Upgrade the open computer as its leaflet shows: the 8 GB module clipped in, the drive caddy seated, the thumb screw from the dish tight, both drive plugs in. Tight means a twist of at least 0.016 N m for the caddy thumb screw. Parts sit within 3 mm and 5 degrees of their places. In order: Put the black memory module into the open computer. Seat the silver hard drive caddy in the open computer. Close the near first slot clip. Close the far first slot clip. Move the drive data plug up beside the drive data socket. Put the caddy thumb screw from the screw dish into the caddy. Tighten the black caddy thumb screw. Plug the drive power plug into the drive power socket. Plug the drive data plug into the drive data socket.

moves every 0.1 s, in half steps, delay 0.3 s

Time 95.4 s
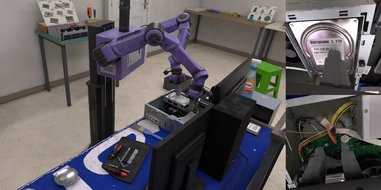C529 R586677532500600500435500424030e520570524 L568671558519594471584500554000e575577645

L500516500
L500518500
L500520500
hold
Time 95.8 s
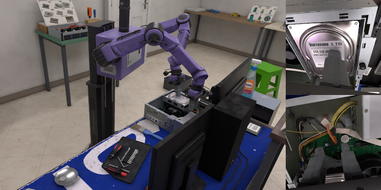C529 R586677532500600500435500424030e520570525 L568672559519594471584500554000e575577644

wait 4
R505502496
hold
hold
hold
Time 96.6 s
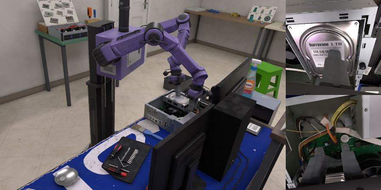C529 R585677532500600500435500424030e520570525 L568672559519594471584499554000e575577644

hold
R502510499
R502522499
R502544499
R502560499
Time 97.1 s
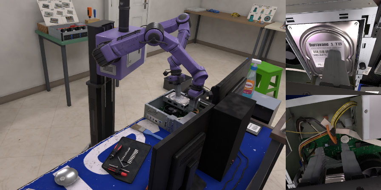C529 R586677532500600500435500424030e520571524 L568672559519594471584499554000e575577644

R502570499
R502566499
R503554498
R503538498
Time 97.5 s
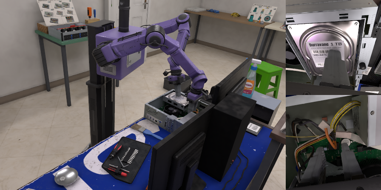C529 R586684532500600500435500424030e522574524 L568672559519594471584499554000e575577644

R505522496
R505512496
R505506496
hold
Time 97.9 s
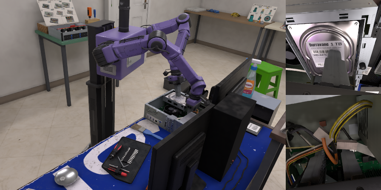C529 R586692531500600500435500424030e525580524 L568672559519594471584499554000e575577644

hold
hold
R503502498500500503470
hold
hold
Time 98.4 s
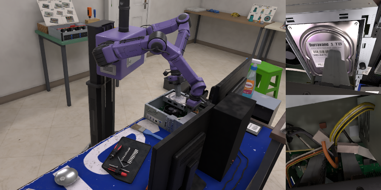C529 R586693531500600500435500424030e525581524 L568672559519594471584499554000e575577644

R502502499500500500500
hold
hold
hold
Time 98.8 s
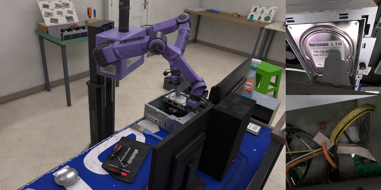C529 R586693531499600500435499424022e525582524 L568672559519594471584499554000e575577644

hold
hold
R500498500
R497490502
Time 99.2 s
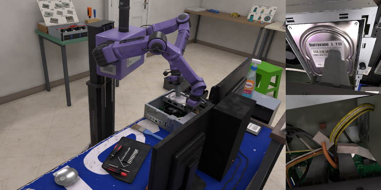C529 R586693531500600500435500424022e525581524 L568672559519594471584499554000e575577644

R490472503500502500500
R485452504
R481438502501504502500
R481436502501504502500
R486448501
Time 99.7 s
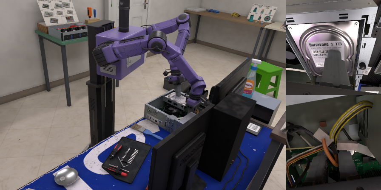C529 R585691531500600500435500424022e524580525 L568672559519594471584499554000e575577644

R491466502
R497482500
hold
hold
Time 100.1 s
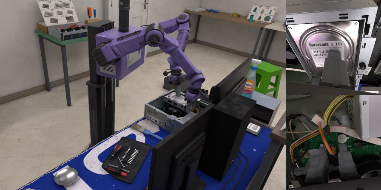C529 R582681532500600500434500425022e520571524 L568672559520594471584499554000e575577644

hold
R500502500
R498502501500498500500
R494502505
R493500508
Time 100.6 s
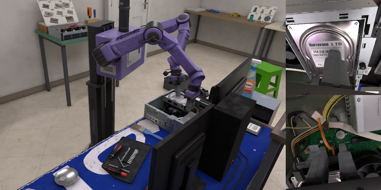C529 R582679532499600500434500425022e519569524 L568672559519594471584499554000e575577644

R493502508
R493502508
hold
hold
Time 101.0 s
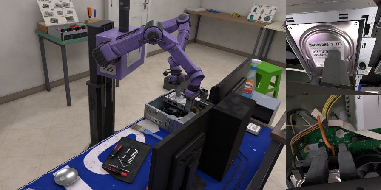C529 R581679533500600500434500425022e519568525 L568672559519594471584499554000e575577644

hold
R497502505
R500502500
R503502498
R506502495
